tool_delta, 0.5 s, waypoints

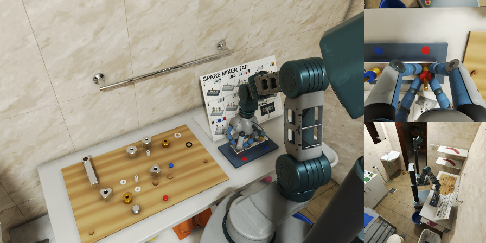R 256 847 815, 0 100 0, -96 0 27, 30, tips 0 -23 157, 25 0 157, 0 26 157, -24 0 157. Base. Camera 916, 1 67 74, 100 -2 0

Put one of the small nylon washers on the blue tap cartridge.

R500500491500500500508t500495500i503500500m500503500r495500500 B500500500
